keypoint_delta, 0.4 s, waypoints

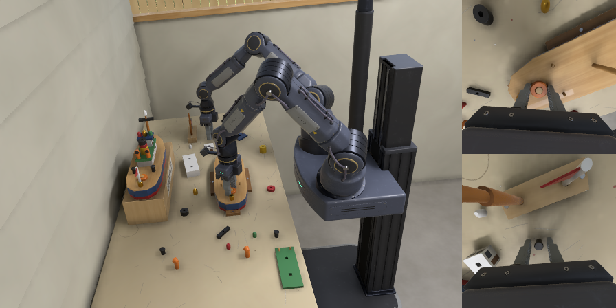R -172 897 1704, 0 100 0, 21 0 98, 32. L -71 856 1198, 0 100 0, 45 0 89, 35. Base. Camera 914, -4 51 86, 100 8 0

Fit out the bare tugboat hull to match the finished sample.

R500500499507500533493500470 L500500500505501510495501489 B500500500
